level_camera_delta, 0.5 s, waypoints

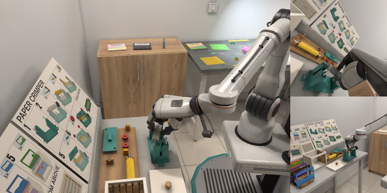R 44 580 684, -26 92 30, -93 -32 19, 8, tips 22 45 176, 22 88 178, 9 62 101, -14 57 90, -30 56 81. Base. Camera 678, -1 53 85, 100 1 0

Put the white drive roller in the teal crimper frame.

R501484499500489500492t501516496i502486496m500500492r500501492l500501494 B500500500
